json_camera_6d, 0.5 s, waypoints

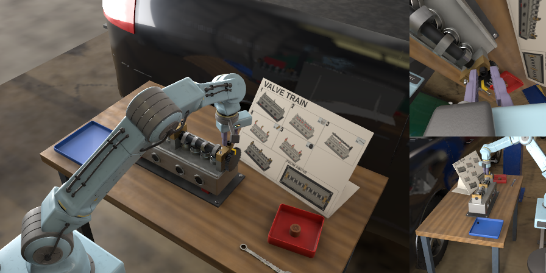R 67 15 1286, 1 77 64, 91 -27 31, 21. Base. Camera 1030, 0 -77 -64
{"arm": {"position": [0.067, 0.015, 1.286], "rotation": [-0.408, -0.578, 0.707, 0.913, -0.267, 0.308], "gripper": 0.021}, "base": [0.000, 0.000, 0.000]}

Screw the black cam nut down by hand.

{"arm": {"position": [0.074, 0.016, 1.284], "rotation": [-0.869, -0.308, 0.388, 0.495, -0.561, 0.664], "gripper": 0.021}, "base": [0.000, 0.000, 0.000]}
